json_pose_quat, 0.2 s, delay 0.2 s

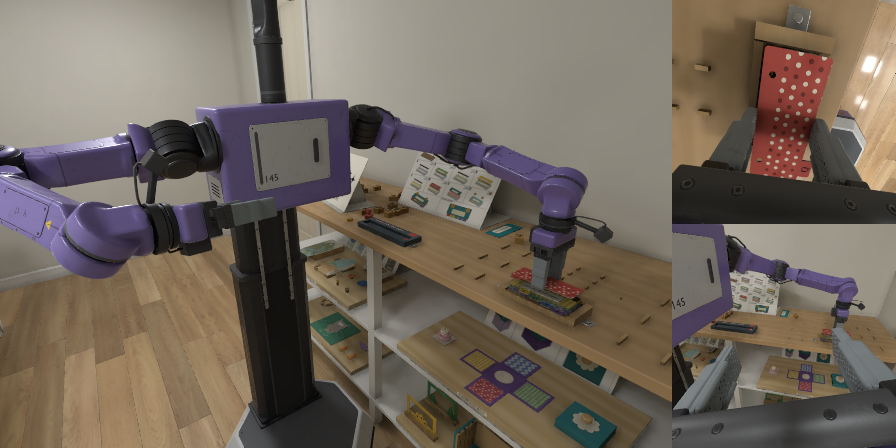R 371 -202 327, -18 98 -7, 95 19 23, 94. L 541 410 70, 0 0 -100, 1 -100 0, 55. Base. Camera 917 -387 505, -79 50 -35, 55 84 -5
{"right": {"position": [0.371, -0.202, 0.327], "rotation": [0.470, -0.400, -0.612, -0.494], "gripper": 0.094}, "left": {"position": [0.541, 0.410, 0.070], "rotation": [0.001, -1.000, -0.004, 0.001], "gripper": 0.055}, "base": [0.000, 0.000, 0.000]}

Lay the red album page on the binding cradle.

{"left": {"position": [0.540, 0.412, 0.059], "gripper": 0.045}}
